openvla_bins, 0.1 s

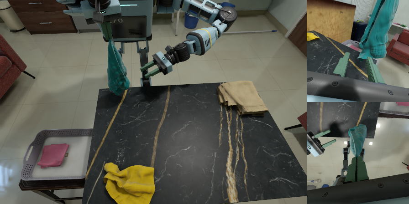R -165 -245 588, -5 43 90, -94 28 -19, 2. L -40 -143 772, -87 49 -8, -46 -72 51, 40. Base. Camera 1471, 1 -58 -81

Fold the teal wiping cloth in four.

128 127 128 128 132 137 3 126 128 129 128 126 126 94 128 128 128
